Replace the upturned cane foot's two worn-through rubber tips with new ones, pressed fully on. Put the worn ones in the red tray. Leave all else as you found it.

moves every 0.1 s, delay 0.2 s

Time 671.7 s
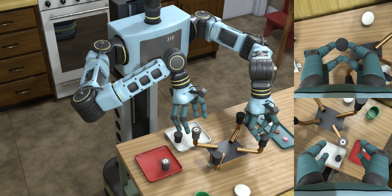C538 R530703471528593475434500425079t519453631i519548631m481547631r481453631e446684473 L586710463509595471403502476025t519518630i519477632m481495627r481506627e596681551

R500511502 L499498502500502500500t500501500i500501500m500501500r500501500
R500517502t500512500i500489500m500489500r500511500 Lt500502500i500498500m500498500r500502500
R500519502t500512500i500489500m500489500r500511500 Lt500504500i500496500m500496500r500504500
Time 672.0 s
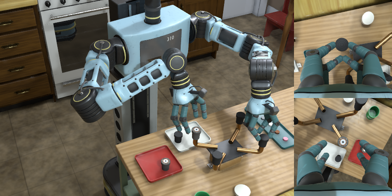C538 R530704471528593475434500425070t519458631i519544632m481543631r481456631e446685473 L585710463509595471403502476026t519518631i519476632m481494627r481506627e596681551

R500517502t500512500i500488500m500488500r500512500 L499498502t500510500i500491499m500484502r500515502
R500513502t500512500i500488500m500488500r500512500 L500497502t500522500i500478498m500471503r500529503
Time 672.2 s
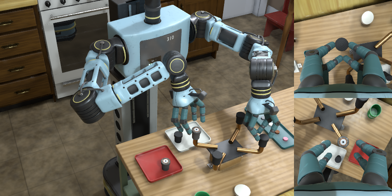C538 R530706472528593475434500425059t519464631i519539632m481537631r481462631e445686473 L585710463509595471403502477029t519520631i519475632m481493627r481507627e596681551

R500508501t500512500i500488500m500487500r500513500 L500493501t500525501i500477499m500465504r500535504
Rt500511500i500487500m500487500r500513500 L499487502t500519500i500485499m500472502r500528502
